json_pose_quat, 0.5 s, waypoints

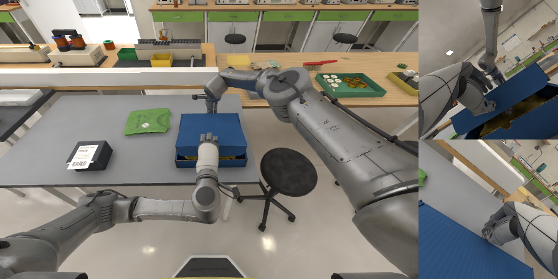R 826 -4 49, -4 0 -100, 100 1 -4, 0, tips 18 47 134, 25 58 136, 7 55 136, -12 55 131. L 524 -8 131, 76 0 -65, -65 0 -76, 29, tips 15 -28 134, 25 -74 135, 7 -74 136, -12 -74 131. Base. Head 0 49. Camera 133 1 623, 66 0 -75, 0 -100 0
{"right": {"position": [0.826, -0.004, 0.049], "rotation": [0.013, -0.705, -0.709, 0.012], "gripper": 0.000, "thumb": [0.018, 0.047, 0.134], "index": [0.025, 0.058, 0.136], "middle": [0.007, 0.055, 0.136], "ring": [-0.012, 0.055, 0.131]}, "left": {"position": [0.524, -0.008, 0.131], "rotation": [0.297, -0.643, 0.641, -0.296], "gripper": 0.029, "thumb": [0.015, -0.028, 0.134], "index": [0.025, -0.074, 0.135], "middle": [0.007, -0.074, 0.136], "ring": [-0.012, -0.074, 0.131]}, "base": [0.000, 0.000, 0.000], "head": [0.001, 0.850]}

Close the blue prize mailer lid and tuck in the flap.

{"right": {"position": [0.826, -0.004, 0.048], "thumb": [0.018, 0.050, 0.133], "index": [0.025, 0.056, 0.135], "middle": [0.007, 0.054, 0.135]}, "left": {"position": [0.526, -0.008, 0.117], "rotation": [0.331, -0.626, 0.624, -0.331], "gripper": 0.028, "thumb": [0.015, -0.029, 0.134]}}
